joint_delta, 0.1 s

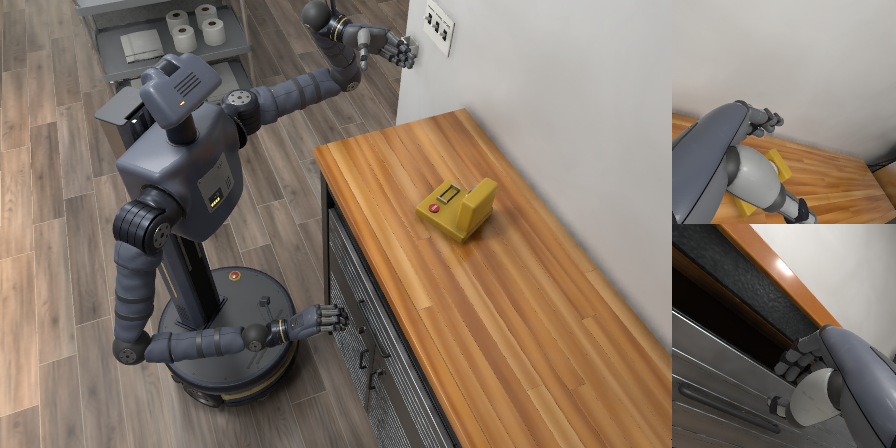R joints -3 33 -24 111 7 8 22, 520 -114 850, 74 49 -46, 39 25 89, 23, tips 16 30 124, 21 67 125, 4 68 125, -12 68 122, -27 70 109. L joints 88 53 -16 120 62 -99 118, 471 262 1388, 68 -70 -20, -71 -70 2, 96, tips 15 12 123, 21 -106 124, 4 -106 125, -13 -107 122, -28 -104 102. Torso joints 634. Camera 796 -755 2108, -26 58 -78, 91 41 0

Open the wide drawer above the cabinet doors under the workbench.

R531433475375477614474498t499497500i500499500m500499500r500500500l500500500 L500500500501500500500500
